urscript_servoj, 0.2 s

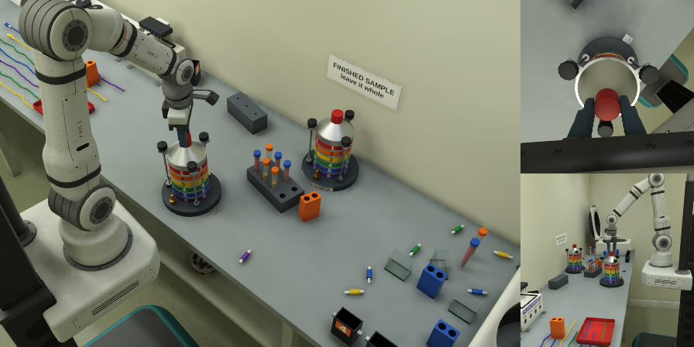R joints -14 4 134 0 42 59, 390 84 226, 0 0 -100, -70 -71 0, 32. Torso joints 531. Base. Camera -170 -842 1203, 46 51 -72, 75 -67 0
servoj([-0.2480, 0.0638, 2.3398, 0.0036, 0.7341, 1.0273])
rq_move(181)
set_torso([0.531])
set_base([0.000, 0.000, 0.0000])

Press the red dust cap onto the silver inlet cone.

servoj([-0.2451, 0.0834, 2.3444, 0.0038, 0.7102, 1.0243])
rq_move(255)
set_base([0.000, 0.000, 0.0001])
